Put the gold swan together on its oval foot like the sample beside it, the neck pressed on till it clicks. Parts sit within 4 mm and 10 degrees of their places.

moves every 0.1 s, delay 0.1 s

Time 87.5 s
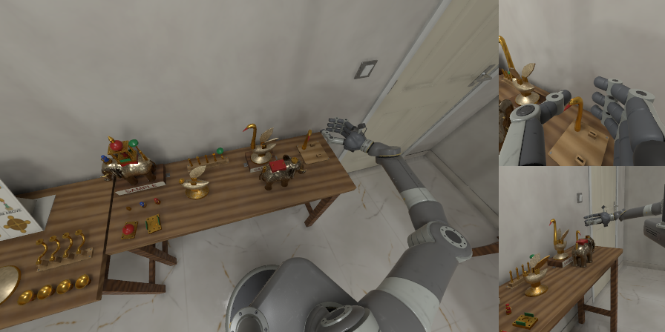C556 R600670425430514570571500570037t500468675i530529678m500529678r470529678e630638282 E543556

R500518500e500518500
R500517500e500517500
R500517500e500517500
R500517500e500518500
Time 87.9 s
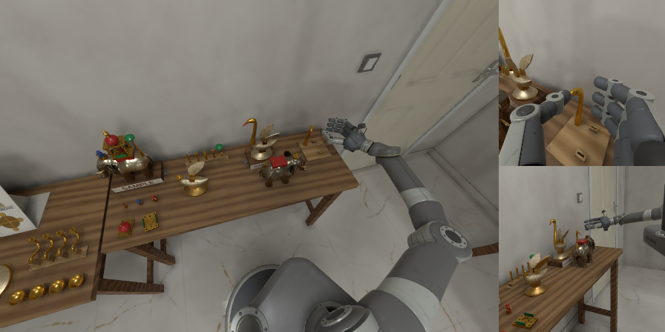C556 R600670426430514570571500570037t500468675i530529678m500529678r470529678e630638282 E543556

R500517500e500518500
R500517500e500517500
R500517500e500517500
R500516500e500517500
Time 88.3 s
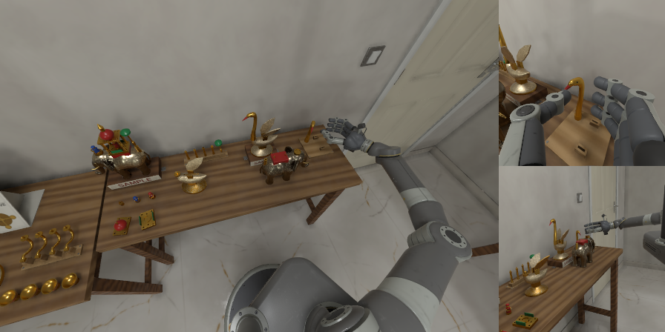C556 R600670426430514570571500570037t500468675i530529678m500529678r470529678e630638282 E543556

R500517500e500517500
R500518500e500518500
R500518500e500519500
R500517500e500518500
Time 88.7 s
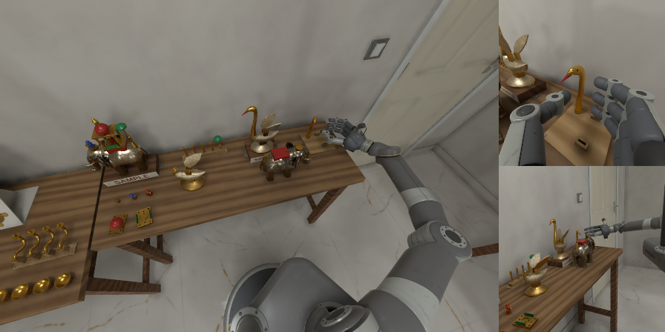C556 R600670426430514570571500570037t500468675i530529678m500529678r470529678e630638282 E543556

R500517499e501517500
R500517499e501517500
R500515500e501517500
R500511500e501514500
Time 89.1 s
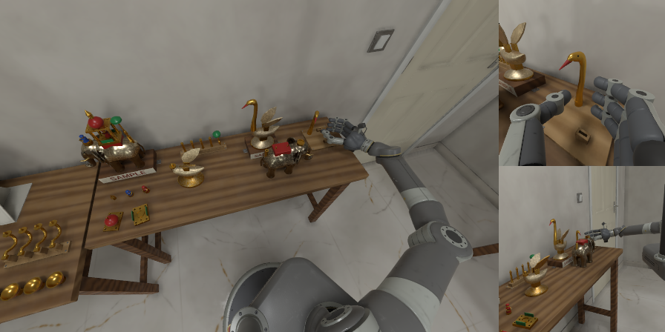C556 R600670425430514570571500570037t500468675i530529678m500529678r470529678e630638282 E543556

R500505500e501507500
hold
hold
R499501500
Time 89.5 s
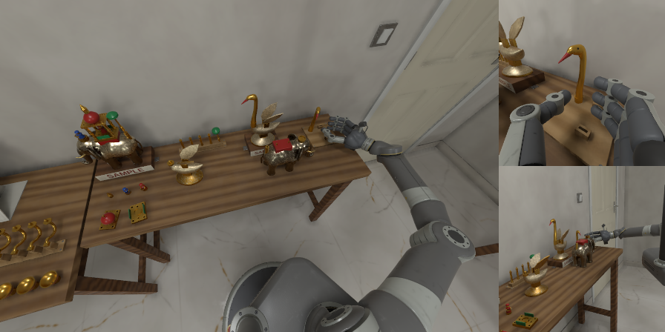C556 R600668426430514570571500570037t500468675i530529678m500529678r470529678e631637282 E543556

R497502503
R494502506
R489502511
R484503515
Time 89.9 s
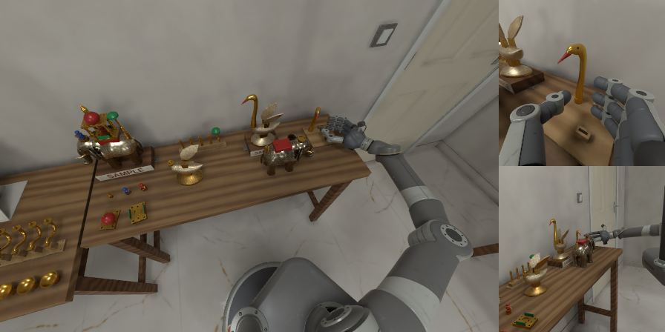C556 R599668427430514570571500570037t500468675i530529678m500529678r470529678e630637283 E543556

R482504517500499500500
R481504518t500503500i500496500m500496500r500496500
R484503516t500504500i500495500m500495500r500495500
R487502512m500495500r500495500
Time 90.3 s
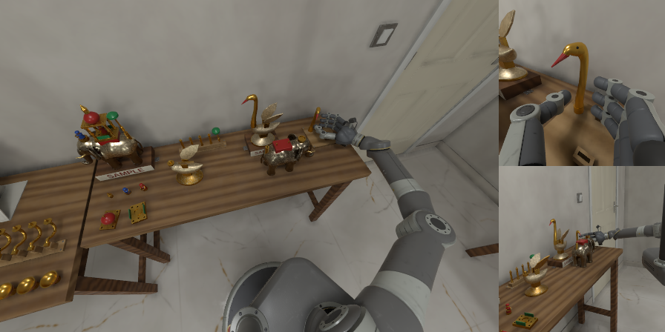C556 R591670434429514569570500571037t500469675i530529678m500529678r470529678e624638291 E543556

R492501508t500504500i500495500m500495500r500495500
R495501506t500504501i500495500m500495500r500495500
Ri500495500m500495500r500495500
R499500501t500504500i500495500m500495500r500495500
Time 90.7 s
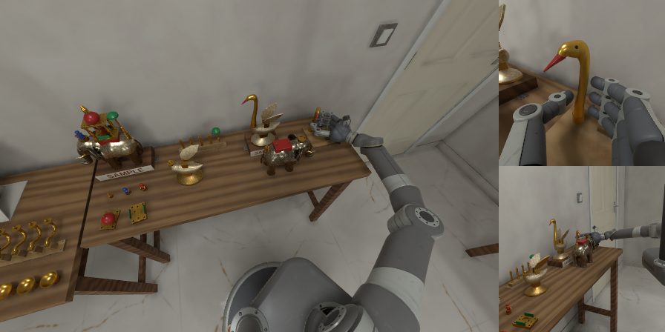C556 R587671439429514569570500571026t500473675i530523678m500523678r470523678e620638296 E543556

Rt500505500i500495500m500495500r500495500
Rt500506500i500495500m500495500r500495500
Rt500505500i500495500m500495500r500495500
Rt500500499i500500499m500499500r500495500
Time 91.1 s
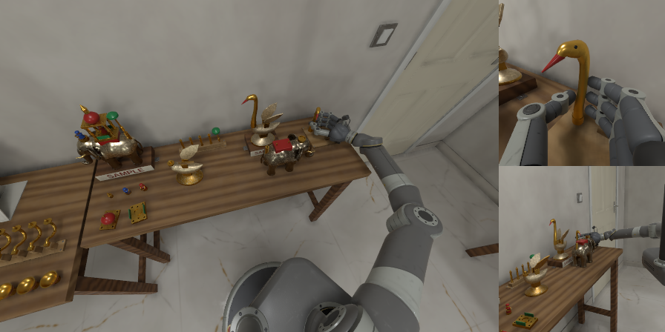C556 R587671439430514570570500571016t500477676i530518678m500517678r470517678e620638296 E543556

Rt500508497i500496498m500496498r500496498
Rt500523490i500488495m500488495r500489495
Rt500537480i500480492m500481491r500482491
Rt500540477i500478491m500478490r500479490
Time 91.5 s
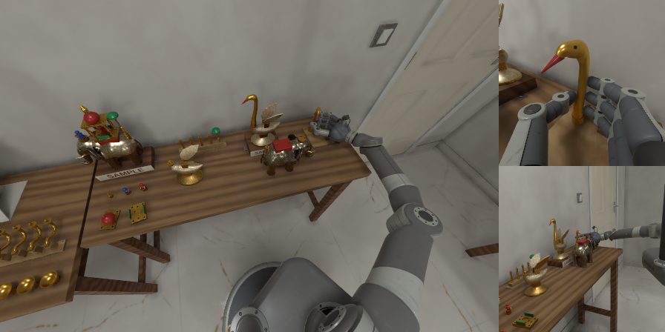C556 R587671439430514570570500571013t500479676i530516678m500516678r470515678e620638296 E543556

hold
Rt500538478
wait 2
R500498499
R500496499
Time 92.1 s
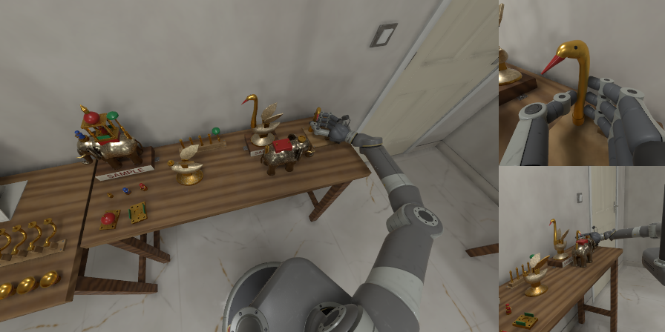C556 R587671439430514570570500571011t500481675i530515677m500515678r470515678e620638296 E543556

R500492500
R500488500
R499481498501501500500
R497475496501503500500
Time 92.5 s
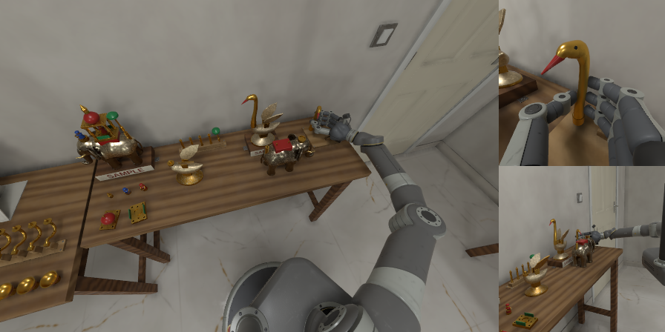C556 R587668439430514570570500571011t500481675i530515677m500515678r470515678e621636295 E543556

R493467494500505500500
R489460491500507500500
R484455488500508500500
R480453485500509501500
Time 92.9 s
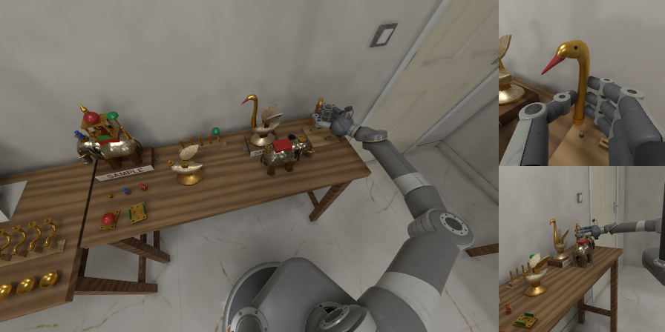C556 R584654436435514575576500565011t500481675i530515677m500515678r470515678e629629287 E543556

R476454483500510501500
R473456481500510500500
R469459480500509500500
R466463479500509500500
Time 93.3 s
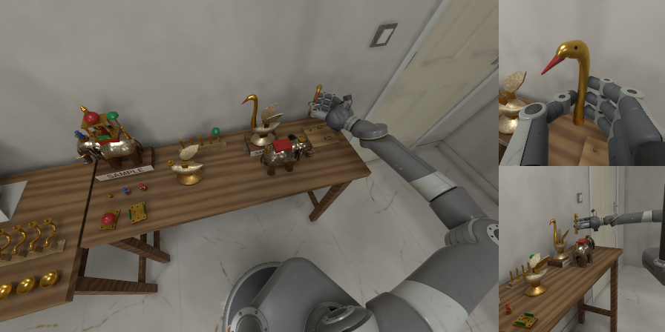C556 R574633429447514584585500553011t500481675i530515677m500515678r470515678e636613277 E543556

R463467478500509500500
R461469477500509500500
R459472476500509500500e486453500
R457475476500510500500
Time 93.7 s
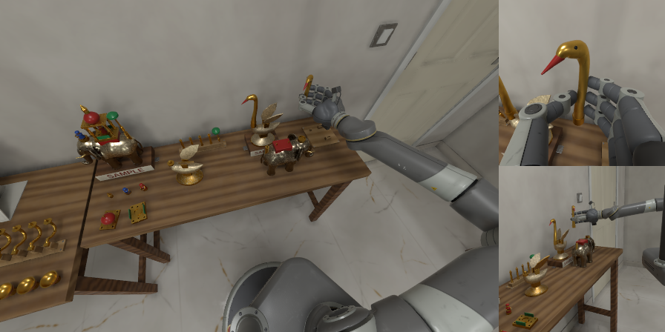C556 R558618420460514591592501540011t500481675i530515677m500515678r470515678e635593273 E543556

R455478476500510500500
R455482476500509500500
R454484475501509499500
R453486475500510499500
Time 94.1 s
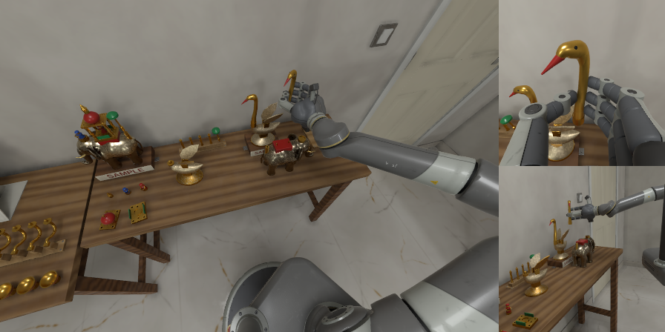C556 R539608409474514595596501526011t500481675i530515677m500515678r470515678e626574276 E543556

R451488476500510500500e463476527
R450491477500509500500e459481531
R451494478500509500500e452483533
R449495477500510500500e445483533
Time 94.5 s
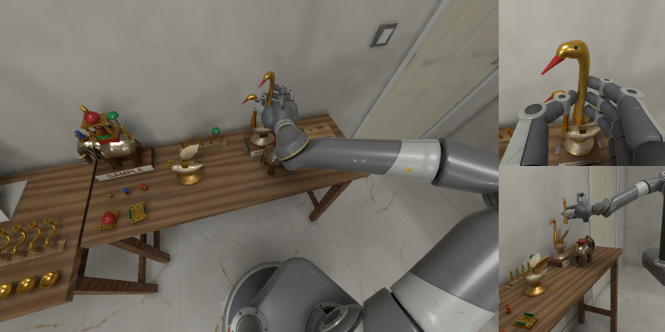C556 R518604397488514598599501512011t500481675i530515677m500515678r470515678e610563287 E543556

R449498478500510500500e439485531
R451499480500509500500e440495532
R453502481500509500500e441501530
R454505482500509500500e437500524
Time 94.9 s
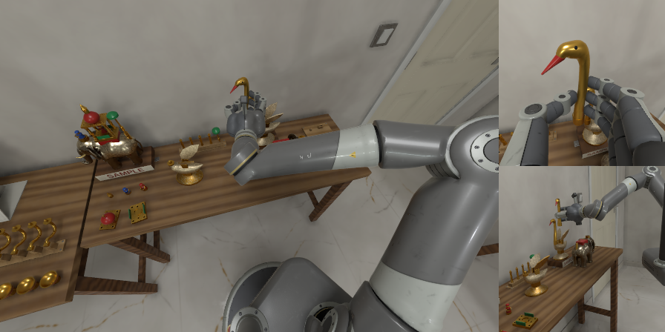C556 R496603387502514599600500498011t500481675i530515677m500515678r470515678e586557301 E543556

R454506483500508500500e435499517
R455507484500508501500t500537479m500478490r500478489e435500512
R456509484500508501500e434503507
R455511484499508500500e435506503
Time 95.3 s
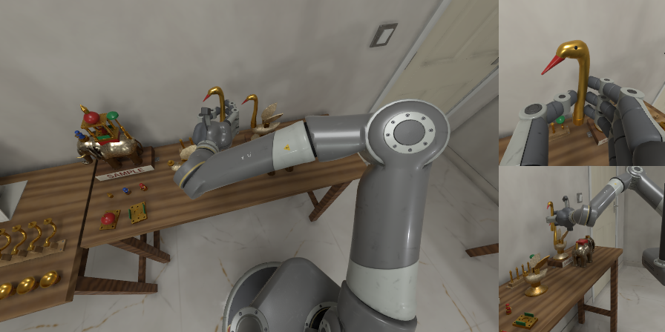C556 R477606380514514598599501485011t500481675i530515677m500515678r470515678e557557309 E543556

R455512485499508500500e436510500
R456515486500508500500e437513498
R456518486500507500500e438517495
R455521487500507500500e439522492
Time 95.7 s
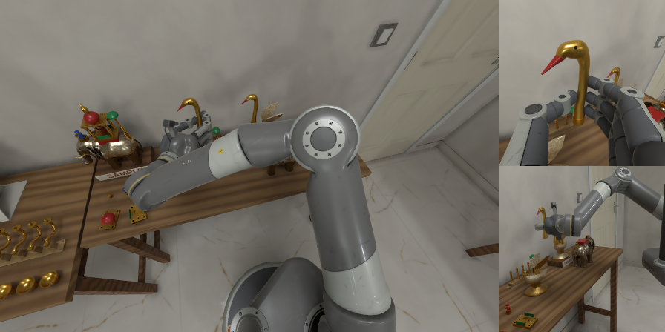C556 R457612373527514595596501473011t500481675i530515677m500515678r470515677e528561309 E543556

R454524488500508500500e438529489
R454527491500508500500e439535486
R455529493500508501500e443541484
R461529495500507501500e449539480
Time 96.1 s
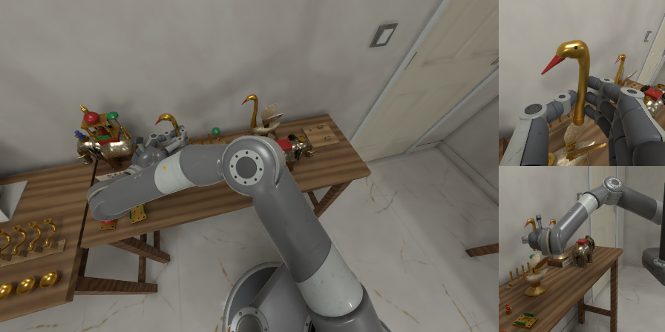C556 R437623368539514591592501460011t500481675i530515677m500515678r470515677e501574304 E543556

R467526496500505500500e456533476
R476519497500503500500e469526481
R485512499500502501500
R494506501
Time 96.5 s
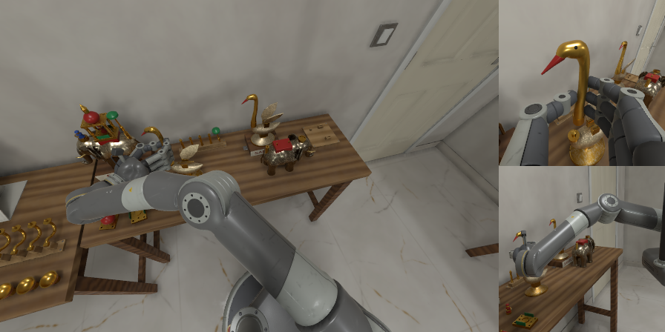C556 R422634366549514586587501451011t500481675i530515677m500515678r470515677e481590294 E543556

hold
hold
hold
hold
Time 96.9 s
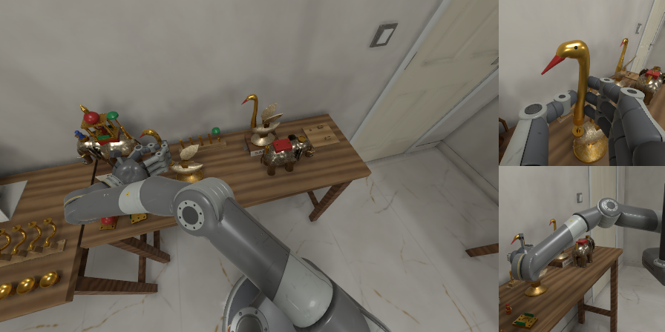C556 R420636366549514586587502450011t500481675i530515677m500515678r470515677e478593293 E543556

hold
hold
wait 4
R500503499500501500500
R500508499
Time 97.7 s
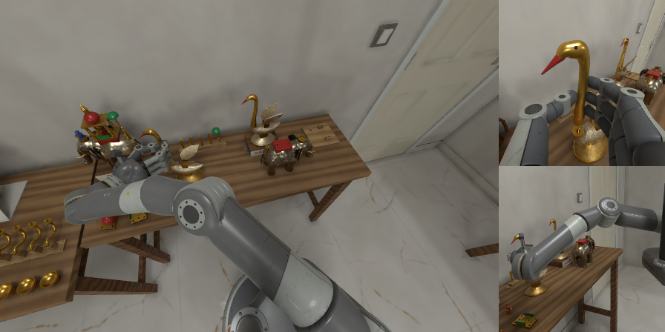C556 R420636366549514586587502450011t500481675i530515677m500515678r470515677e479592293 E543556

R500510499499501500500
R501509499
R501509499500501500500
R500508500
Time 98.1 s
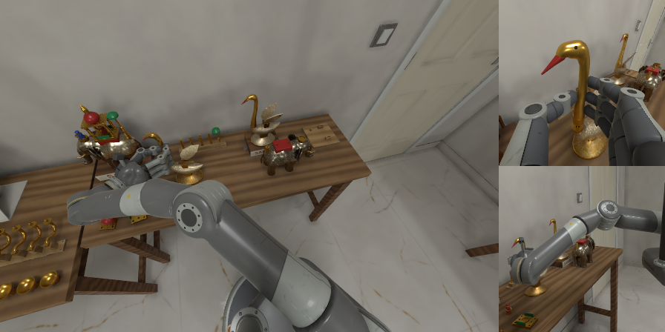C556 R420640366550515585586501449011t500481675i530515677m500515678r470515677e477595293 E543556

R500506500
R500505499
R500504499
R500503500
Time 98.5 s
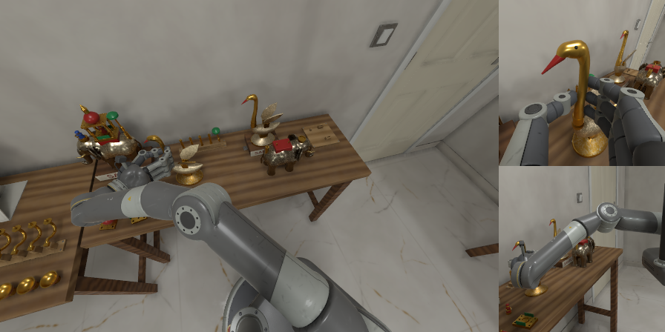C556 R420643366551515585586501449011t500481675i530515677m500515678r470515677e476597292 E543556

hold
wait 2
R501500500
R502501500500499499500
R502502499
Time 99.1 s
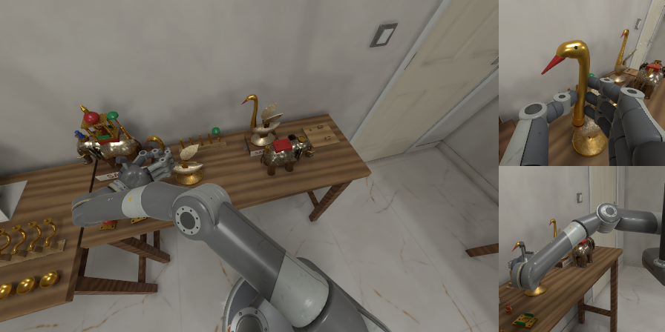C556 R420644366551515585586501449011t500481675i530515677m500515678r470515677e476598293 E543556

R503502499500499499500
R503502500
R503503500500500498500
R503504500
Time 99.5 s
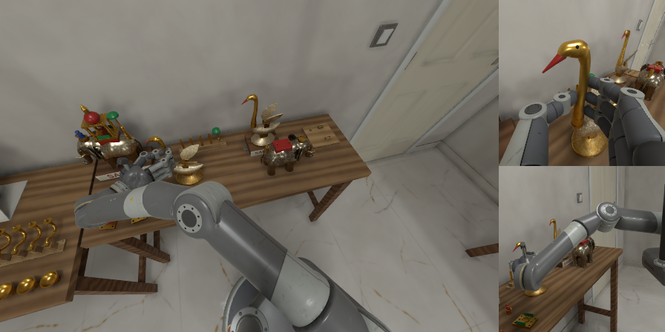C556 R421644366549514586587500450011t500481675i530516678m500515678r470514677e477597293 E543556

R504505500499500498500
R505505501499499498500
R505506501
R505507500499500497500
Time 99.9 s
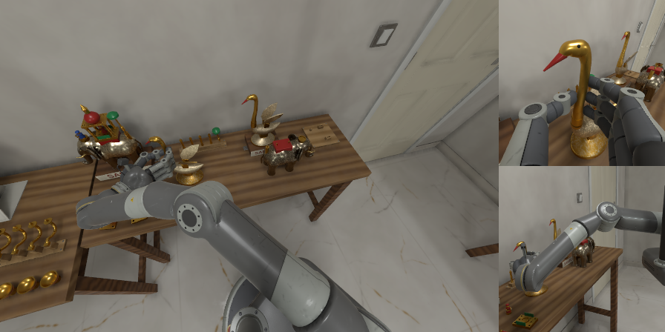C556 R421644366548513587587499451011t500480675i530516678m500515678r470513676e477596294 E543556

R505508501t500537480i500477489m500478490r500480491
hold
R505507501498500498500
hold
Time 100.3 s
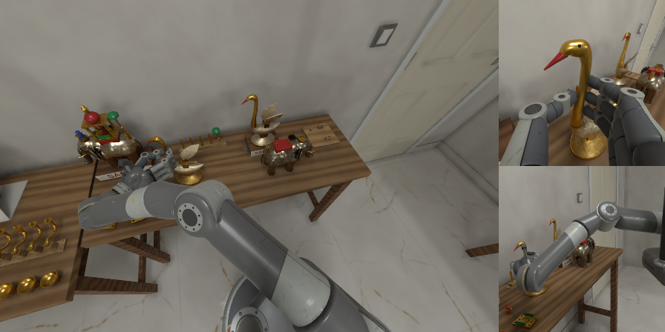C556 R421645366548512587587499452011t500480675i530516678m500515677r470513676e477596294 E543556

hold
hold
hold
hold
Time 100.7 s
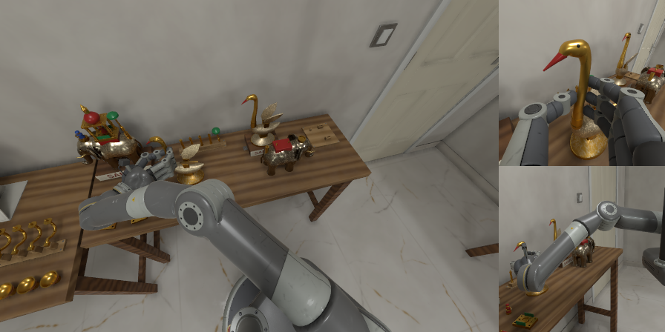C556 R422645366548512587588498452011t500480675i530516678m500515677r470513676e478596294 E543556

hold
R502508500
hold
R503509500498500498500
R504510501
R504511501499500498500t500538478i500478490m500479491r500481492
